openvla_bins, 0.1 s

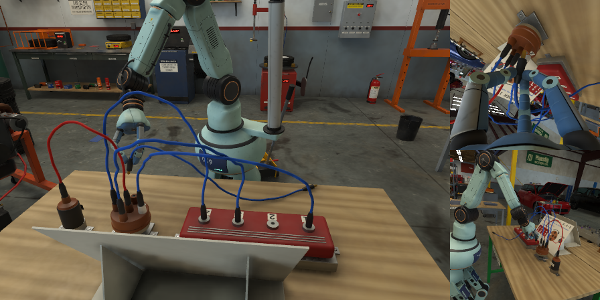R -259 26 771, 13 95 -29, 96 -4 29, 7, tips 0 -24 145, 6 -1 147, -4 1 147. Base. Camera 555, -1 -90 -44

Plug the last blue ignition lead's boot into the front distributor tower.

130 134 121 125 131 119 43 128 128 128 128 128 128 128 128 128 128 128 128
